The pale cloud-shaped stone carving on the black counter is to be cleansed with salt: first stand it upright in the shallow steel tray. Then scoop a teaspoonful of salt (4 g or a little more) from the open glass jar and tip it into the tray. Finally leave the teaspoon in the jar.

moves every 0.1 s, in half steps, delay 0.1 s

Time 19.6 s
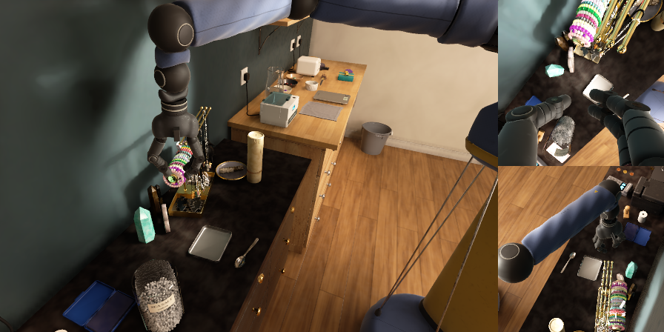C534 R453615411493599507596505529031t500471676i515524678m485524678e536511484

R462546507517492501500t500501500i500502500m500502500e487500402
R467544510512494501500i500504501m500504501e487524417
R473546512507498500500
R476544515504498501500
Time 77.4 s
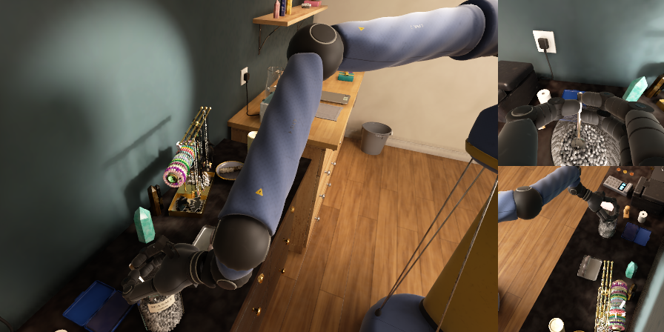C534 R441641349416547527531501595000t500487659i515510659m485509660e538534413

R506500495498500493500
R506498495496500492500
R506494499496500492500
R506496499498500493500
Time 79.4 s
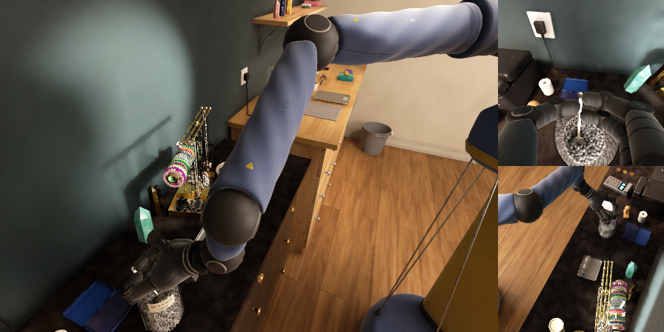C534 R443642349425562523531502595000t500487659i515510660m485509660e536531419

R504496501
hold
hold
hold
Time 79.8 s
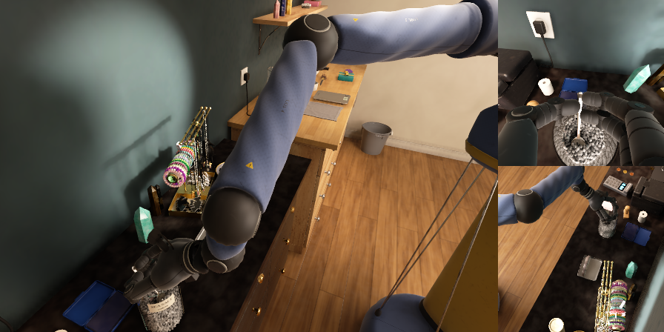C534 R443642349425562523531502595000t500487659i515510660m485509660e536531419

hold
hold
hold
hold
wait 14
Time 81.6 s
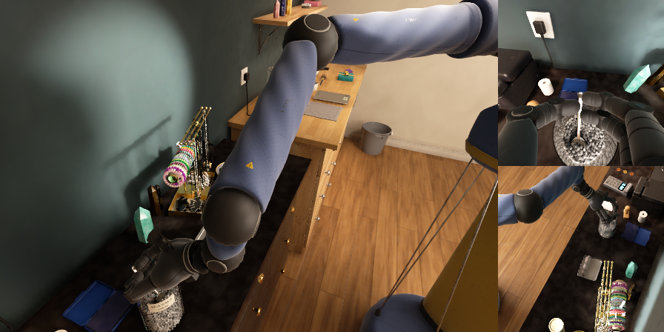C534 R443642349425562523531502595000t500487659i515510660m485509660e536531419

hold
hold
hold
hold
hold
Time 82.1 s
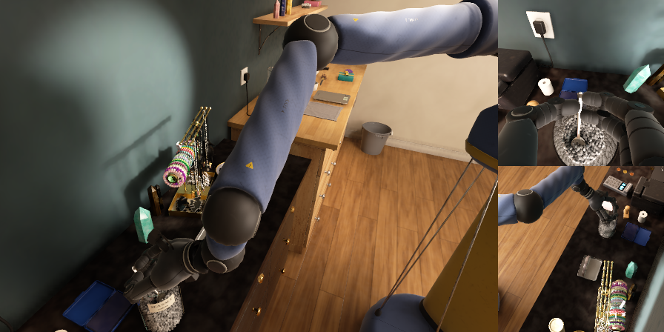C534 R443642349425562523531502595000t500487659i515510660m485509660e536531419

hold
hold
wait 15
R504494498501500498500
R504494498500500497500
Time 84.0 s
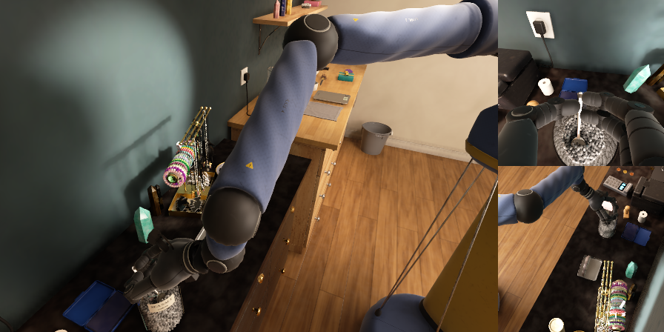C534 R443642349425562523531502595000t500487659i515510660m485509660e536531419

R504496498498502493500
R503496500496502492500
R501494498497500490500
R501496498497500490500
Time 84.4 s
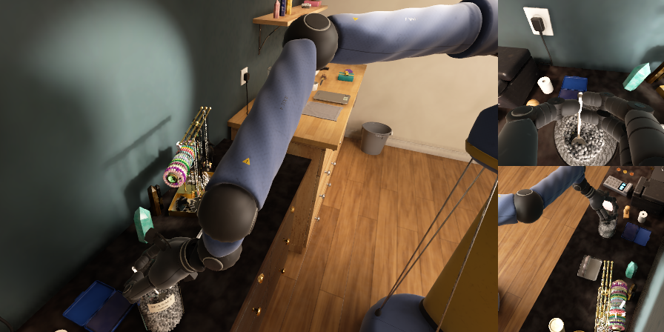C534 R443641349428565523532502595000t500487659i515510660m485509660e536530420

R500496500496500489500
R499496502496500489500
R498496503496500489500
R498496503494500488500
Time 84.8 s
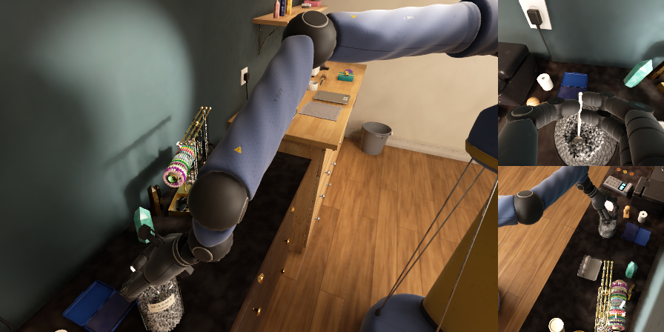C534 R442642349433571522532502595000t500487659i515510660m485509660e535529422

R495496504494498488500
R495494504494498488500
R495494504494498485500
R494494505492500484500
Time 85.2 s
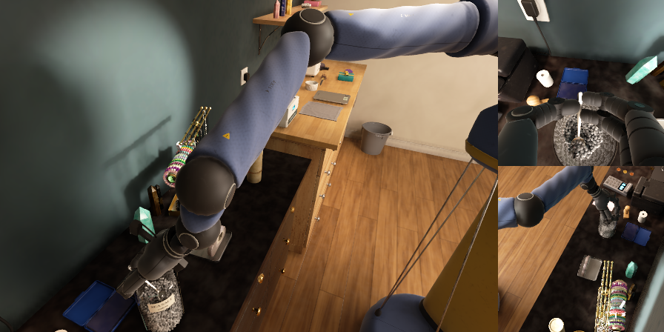C534 R441642350439577518532503595000t500487659i515510660m485509660e535529425

R492494507492500484500
R492492507492498484500
R491490506492500481500
R492492507493500480500
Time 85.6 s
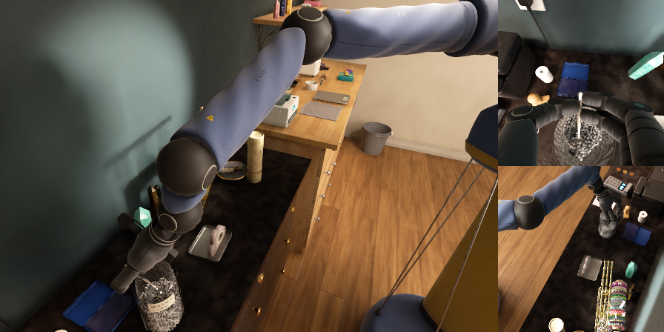C534 R439641351449585513532504595000t500487659i515510660m485509660e534528428

R492494507491500478500
R491494506490500480500
R491492506489500479500
R492490507489498479500
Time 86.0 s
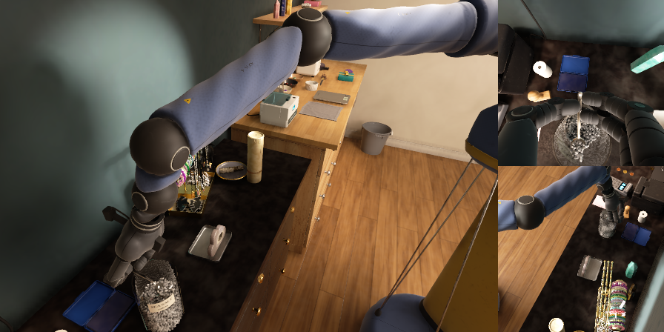C534 R436641352463593508533505594000t500487659i515510660m485509660e534529427

R492488507489498479500
R495486504491500478500
R496484502492500481500
R499486504493500482500
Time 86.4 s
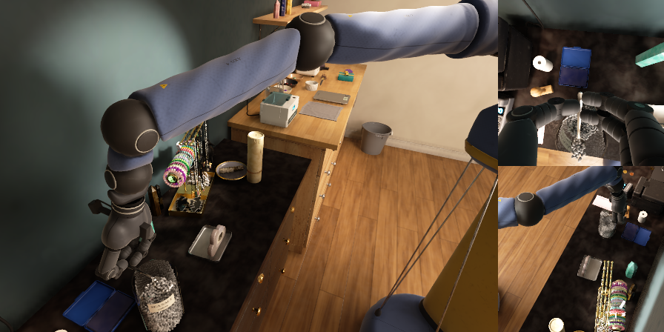C534 R434639353479598500533507594000t500487659i515510660m485509660e536531420

R500488507494500485500e539526386
R503484500494500491500e532518411
R505480504498500496500e520512447
Re511514473
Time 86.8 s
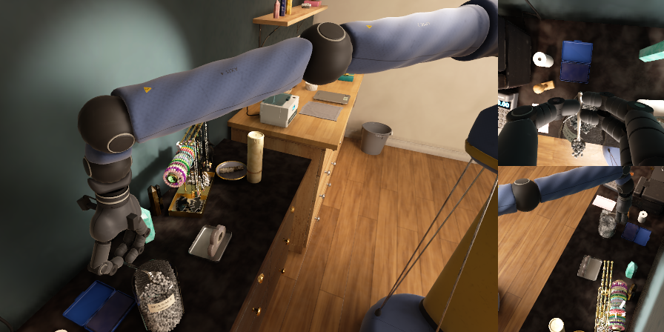C534 R432637354490599495534508594000t500487659i515510660m485509660e541533404

hold
R514500505500502500500
hold
R513498503500500500500
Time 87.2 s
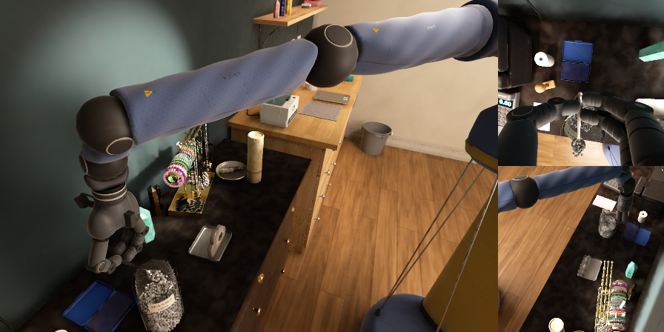C534 R432636354491599494534508594000t500487659i515510660m485509660e542533401

R513496503
hold
hold
R512494507
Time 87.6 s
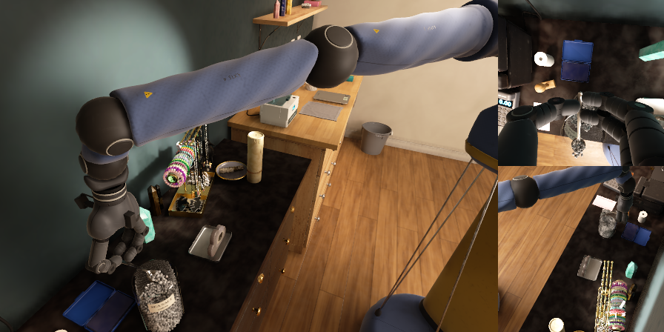C534 R432636354491599495534508594000t500487659i515510660m485509660e542533401

R514490511500498500500
R519488522500496500500
R522486534500494500500
R521488549501492498500
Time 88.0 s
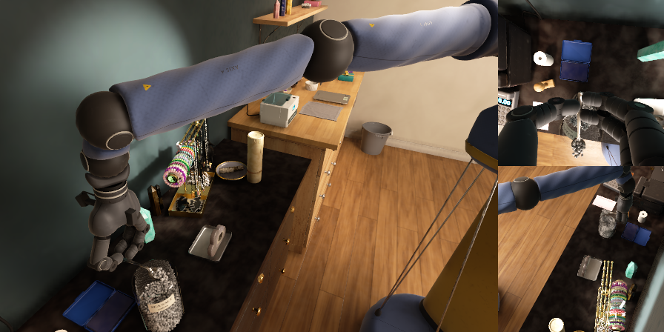C534 R433635355491599495533508594000t500487659i515510660m485509660e539530408

R522496554501490498500
R520506556503488500500
R516512558503488500500
R514520558501488498500
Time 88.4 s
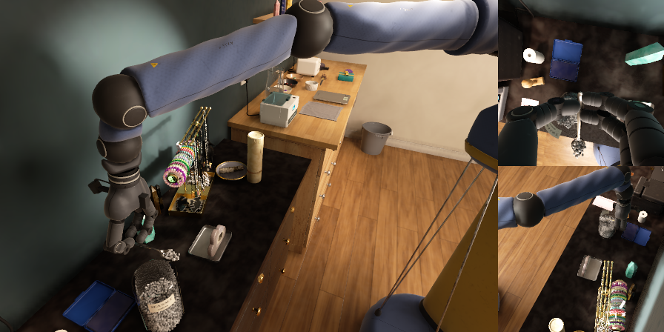C534 R435635366491600495525507596000t500487659i515510660m485509660e534524429

R512522557501488498500
R512526557503490500500
R512528554503490500500
R510530553503488500500
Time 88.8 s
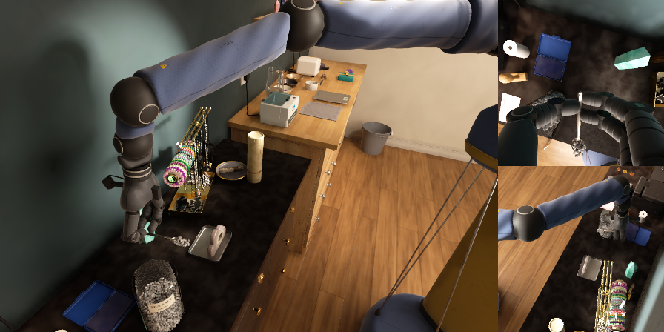C534 R437641379492600496517505598000t500487659i515510660m485509660e532524443

R510530553503488500500
R511534551502488501500
R510536550500490500500
R511538548503490500500
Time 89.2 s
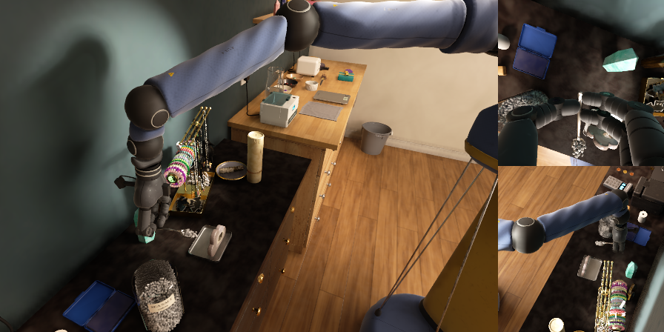C534 R439648391492600497508503600000t500487659i515510660m485509660e532527453

R510542546503488500500
R510544540502488501500
R510546540502490501500
R509546532502490501500
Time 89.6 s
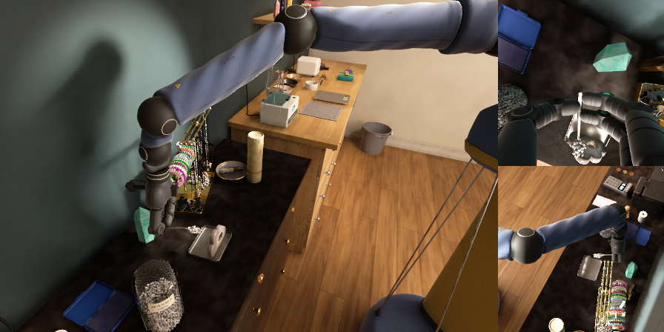C534 R440659401492600498499502600000t500487659i515510660m485509660e532531460

R507548523502490501500
R505542514502492501500
R505532506t500503499i500498499
R506518502
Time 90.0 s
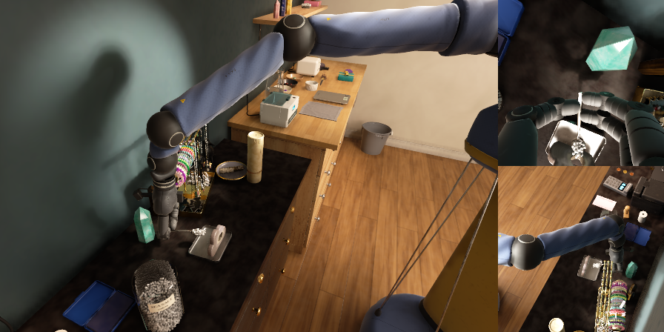C534 R441669407492600499492501600000t500487659i515510660m485509660e533536462

R504508501
R503500500
hold
hold
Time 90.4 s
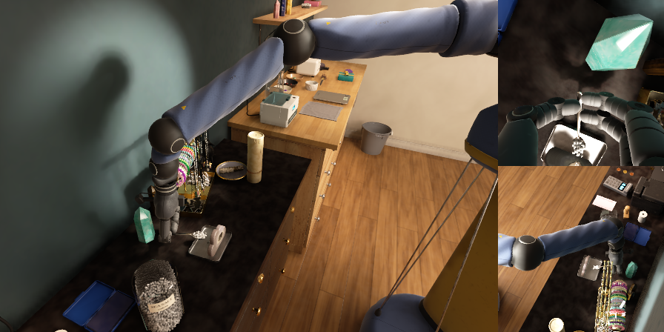C534 R441673407492600499492501600000t500487660i515509659m485509660e533538462

hold
hold
hold
R504494498502498504500
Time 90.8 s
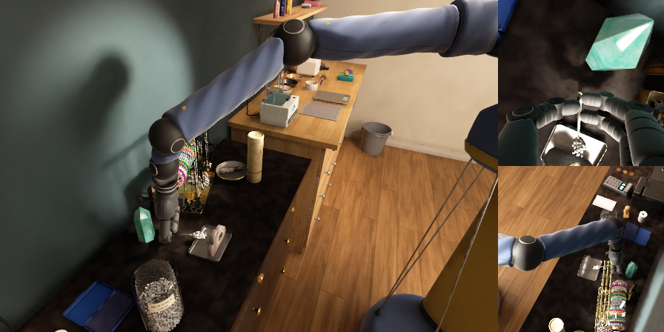C534 R441673407492600499492501600000t500487660i515509659m485509660e533538462

R506490499501498508500
R507484500501500516500
R510482500501500521500
R514478495501500528500
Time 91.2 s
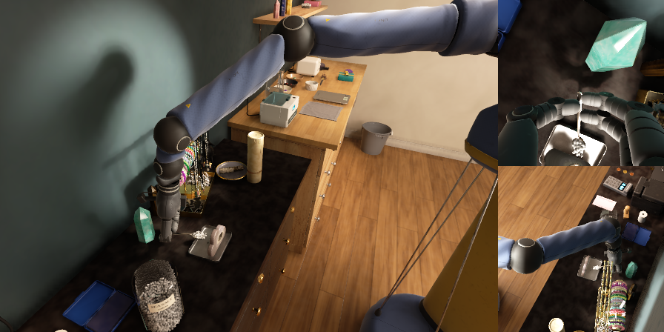C534 R441672407485599500491499600000t500487660i515509659m485509660e533536467

R514476495500500533500
R516472495501500536500t500503497i500500501
R521474496501500536500
R524476498502500534500
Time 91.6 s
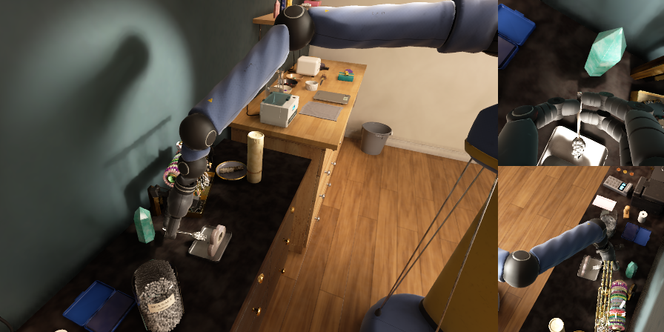C534 R443667406462593500492496600000t500487660i515509659m485509660e535531481

R524476498500500533500
R524474498499500534500
R527476498500500533500
R528478499501500531500
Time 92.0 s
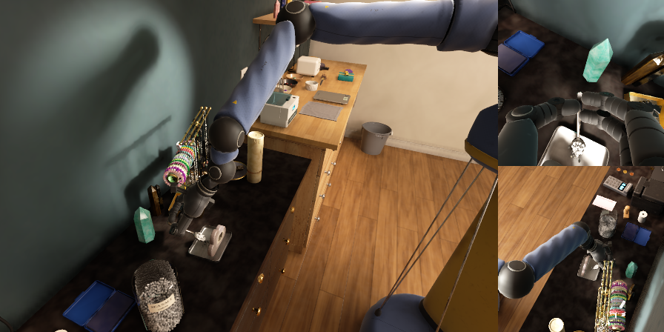C534 R447662406443582501493494600000t500487659i515510660m485509660e537530490

R527480498501500531500
R526484499500500530500
R526484499501500528500e505520516
R527484501501500528500e509530522
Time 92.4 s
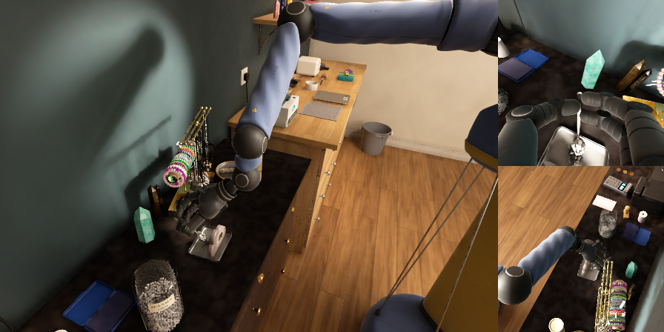C534 R453657406423564501495493600000t500487659i515510660m485509660e538530494

R527486501499500527500e504518511
R526486499501500526500
R524482495502500524500
R524482495500498523500
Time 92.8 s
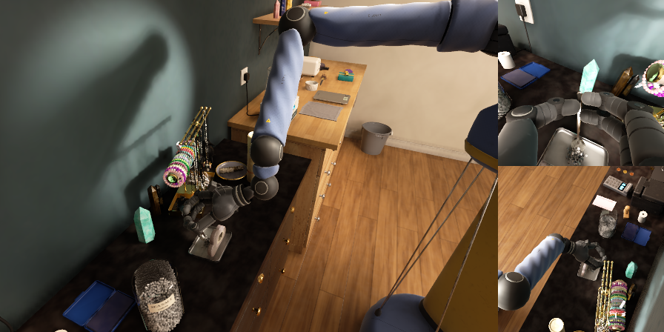C534 R457654407412548501497492600000t500487659i515510660m485509660e539533497

R522482497500498520500
R517482501499500517500
R516486499499500514500
R511490498500500510500
